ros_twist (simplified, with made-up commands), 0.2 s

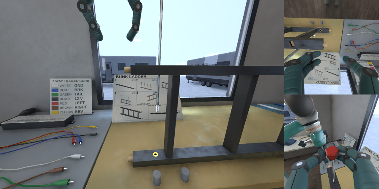R 458 -48 494, 19 94 -27, 98 -20 0, 24, tips 0 -22 145, 12 22 146, -12 17 146. L 451 64 381, 24 0 -97, -6 100 -2, 56, tips 0 37 146, 12 -35 146, -12 -36 146. Base. Head 0 14. Camera 201 0 295, 97 0 -24, 0 -100 0

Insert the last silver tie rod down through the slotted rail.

right_twist: {linear: {x: 0.004, y: -0.003, z: -0.197}, angular: {x: 0.01, y: -0.01, z: -0.01}}
right_gripper: {position: 0.009}
right_thumb: {thumb_x: 0.000, thumb_y: 0.000, thumb_z: 0.000}
right_index: {index_x: 0.000, index_y: 0.000, index_z: 0.000}
right_middle: {middle_x: 0.000, middle_y: 0.000, middle_z: 0.000}
left_twist: {linear: {x: 0.000, y: 0.000, z: 0.000}, angular: {x: 0.00, y: 0.00, z: 0.00}}
left_gripper: {position: 0.057}
left_thumb: {thumb_x: 0.000, thumb_y: 0.000, thumb_z: 0.000}
left_index: {index_x: 0.000, index_y: 0.000, index_z: 0.000}
left_middle: {middle_x: 0.000, middle_y: 0.000, middle_z: 0.000}
cmd_vel: {linear: {x: 0.000, y: 0.000}, angular: {z: 0.00}}
head: {pan: 0.00, tilt: 0.00}
